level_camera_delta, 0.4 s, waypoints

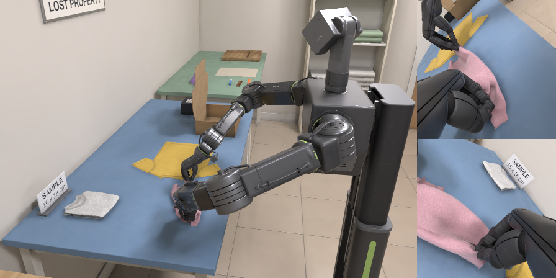R -85 773 1248, -1 100 0, -99 -1 -16, 0, tips 12 36 104, 19 40 105, 3 40 106, -11 38 102, -24 40 92. L -68 811 1043, 0 100 1, 6 1 -100, 0, tips 13 -44 97, 17 -47 103, 3 -46 102, -11 -50 102, -23 -52 92. Base. Camera 821, 0 42 91, 100 1 0

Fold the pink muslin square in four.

R500500500t506533479i496479488m502488493r500500500l500501500 L500502498t503485492i500515494m501505499r500505500l500505500 B500500500
